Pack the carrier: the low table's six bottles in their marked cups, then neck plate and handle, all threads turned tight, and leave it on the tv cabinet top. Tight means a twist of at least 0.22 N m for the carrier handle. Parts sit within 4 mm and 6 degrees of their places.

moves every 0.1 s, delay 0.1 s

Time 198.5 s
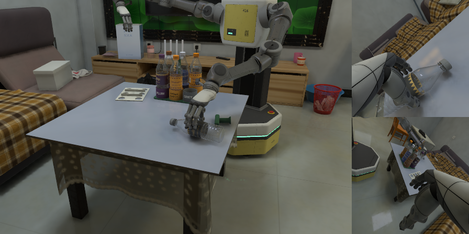C524 R417552752501600502544501410099t509493633i525609635m506609635r488609631e483506799 L519619502486597480553525581074t511495634i525404635m506405635r489405631e610563586

L501504499t501496500i500505500m500505500r500505500
Lt501496500i500505500m500505500r500505500
Lt501496500i500505500m500505500r500505500
Lt501496500i500505500m500505500r500505500
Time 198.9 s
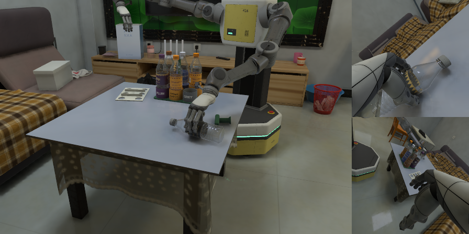C524 R417552752501600502544501410099t509493633i525609635m506609635r488609631e483506799 L519621502486597479553525581065t512491634i525410635m506411635r489410631e609564586

Lt500501500i500505500m500499500r500505500
Lt500497500i500501500m500501500r499500500
Lt501489500i500503500m500502500r500501500
Lt501481499i499506499m500505499r500501500
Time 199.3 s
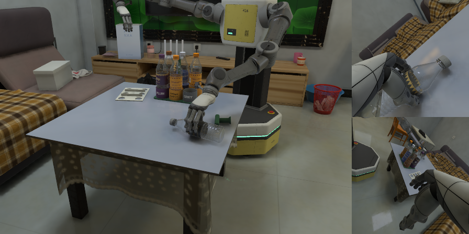C524 R417552752502600502544501410099t509493633i525609635m506609635r488609631e483506799 L519621502486597479553525581063t512492634i525414636m506413635r489414631e609564586

Lt501481498i499509499m500505499
L501499500t501481498i499511499m500507499r500503500
L501493500500501500500t501482498m500508499
L501483501t500483498i500511499r500504500
